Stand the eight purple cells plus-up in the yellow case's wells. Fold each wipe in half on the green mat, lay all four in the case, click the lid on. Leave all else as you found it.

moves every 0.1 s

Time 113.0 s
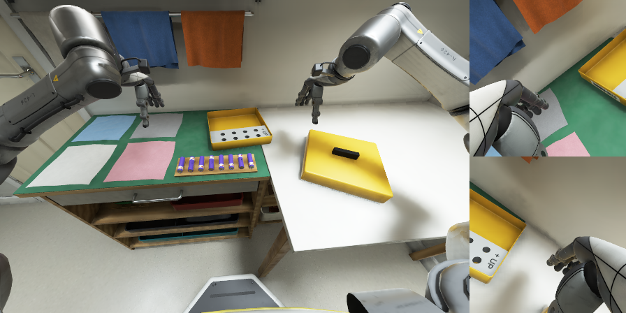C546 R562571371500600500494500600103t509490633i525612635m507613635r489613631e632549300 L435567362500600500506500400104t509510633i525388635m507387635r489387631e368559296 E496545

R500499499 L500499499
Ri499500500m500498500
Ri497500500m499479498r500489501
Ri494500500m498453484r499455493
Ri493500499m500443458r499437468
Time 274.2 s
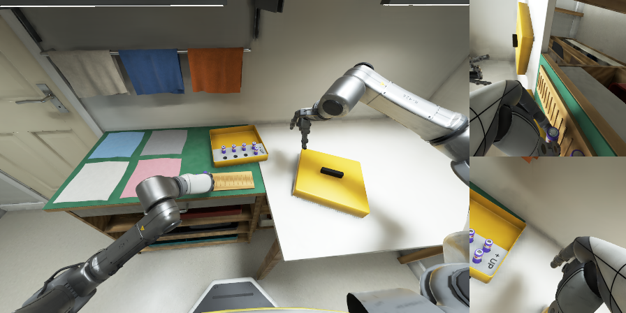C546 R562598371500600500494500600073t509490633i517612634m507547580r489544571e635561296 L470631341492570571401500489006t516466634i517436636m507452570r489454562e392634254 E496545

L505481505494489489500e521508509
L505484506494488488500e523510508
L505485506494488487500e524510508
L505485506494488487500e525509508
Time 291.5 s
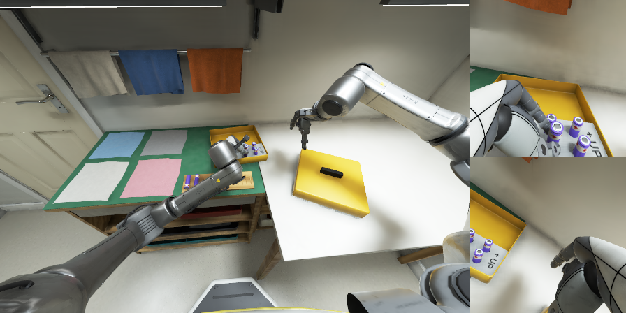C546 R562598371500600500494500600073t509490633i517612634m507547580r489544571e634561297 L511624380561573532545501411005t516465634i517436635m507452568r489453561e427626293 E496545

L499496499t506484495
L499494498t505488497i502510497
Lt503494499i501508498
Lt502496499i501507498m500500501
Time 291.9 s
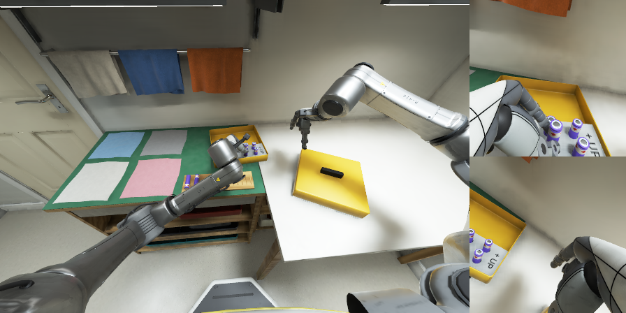C546 R562598371500600500494500600073t509490633i517612634m507547580r489544571e634561296 L511623379561573531545501411004t516464634i517435636m507452568r489453561e428626293 E496545

Lt502495499r500501501
Lt502495499m500500502
Lt502494499r500501501
L499498499t503494498r500500501
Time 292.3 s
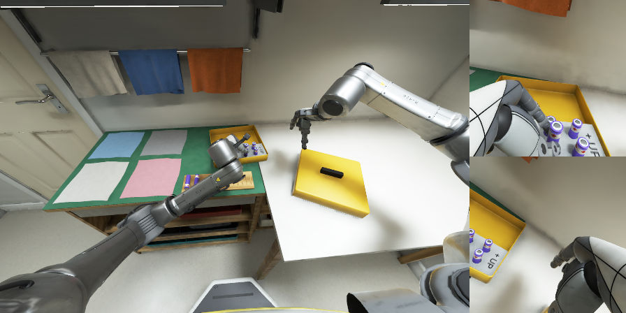C546 R562598371500600500494500600073t509490633i517612634m507547580r489544571e634561296 L511623379561573531545501411005t516465634i517435636m507452570r489454562e428626293 E496545

Lt503494498
Lt503494498
Lt503494499
Lt503494499
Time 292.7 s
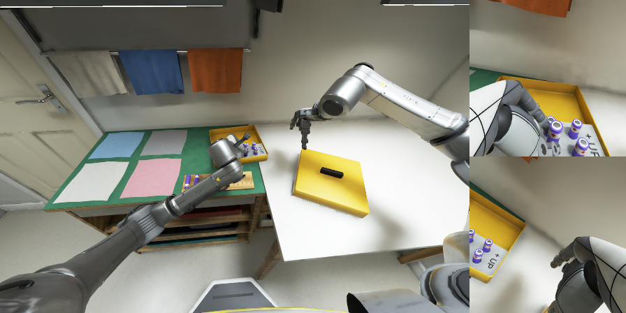C546 R562598371500600500494500600073t509490633i517612634m507547580r489544571e634561296 L511623379561573531545501411005t516465634i517435636m507452570r489454562e428626293 E496545

Lt503494499
Lt503494498
Lt503494498
Lt503494498
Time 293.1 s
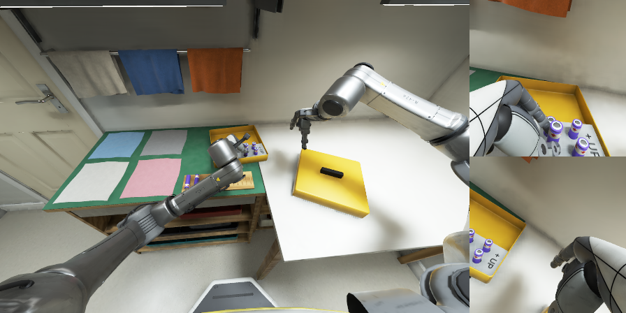C546 R562598371500600500494500600073t509490633i517612634m507547580r489544571e634561296 L511623379561573531545501411005t516465634i517435636m507452570r489454562e428626293 E496545

Lt503494499
hold
hold
hold
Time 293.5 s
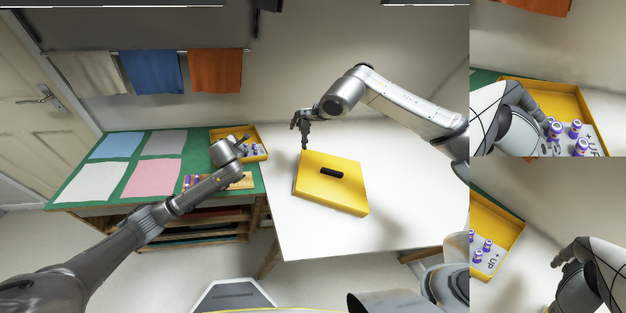C546 R562598371500600500494500600073t509490633i517612634m507547580r489544571e634561296 L511623379561573531545501411005t516465634i517435636m507452570r489454562e428626293 E496545

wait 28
L499500499
L499501498
L499502498
hold
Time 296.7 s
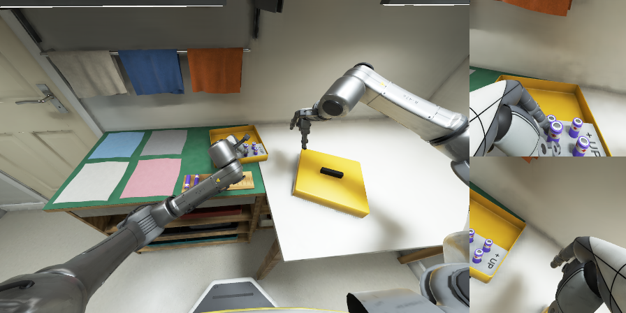C546 R562598371500600500494500600073t509490633i517612634m507547580r489544571e634561296 L511623379561573532545501411005t516465634i517435636m507452570r489454562e428626293 E496545

L499501499
L499501499
L499502499
hold
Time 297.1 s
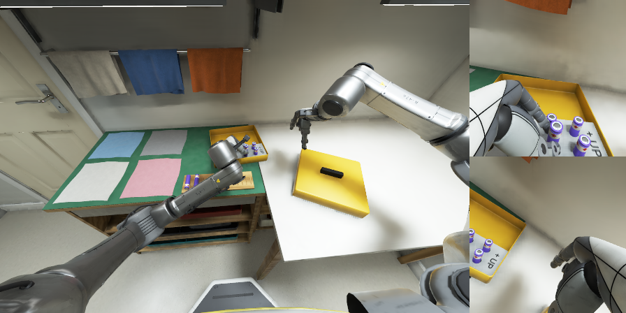C546 R562598371500600500494500600073t509490633i517612634m507547580r489544571e634561296 L511624379561573531545501411005t516465634i517435636m507452570r489454562e428626292 E496545

L499500499
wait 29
L499500499
L499501499
L499502499
